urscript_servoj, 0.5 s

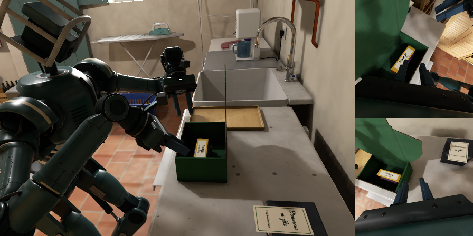R joints 68 62 -45 125 -106 77 29, 481 -200 184, 63 35 -70, 48 -87 0, 30. L joints 68 26 -42 109 -101 89 1, 461 13 184, 23 -62 -75, -94 -35 0, 30. Torso joints 314. Base. Camera 600 -768 554, -19 88 -44, 98 16 -9
servoj([1.1847, 1.0787, -0.7810, 2.1822, -1.8569, 1.3353, 0.5042]) # right
rq_move(186) # right
servoj([1.1849, 0.4522, -0.7365, 1.9045, -1.7611, 1.5608, 0.0226]) # left
rq_move(185) # left
set_torso([0.314])
set_base([0.000, 0.000, 0.0000])

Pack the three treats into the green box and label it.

servoj([1.2470, 0.9661, -0.7780, 1.8568, -1.6004, 1.3801, -0.0522]) # right
servoj([1.2066, 0.5897, -0.6470, 1.7581, -1.5701, 1.6584, -0.2851]) # left
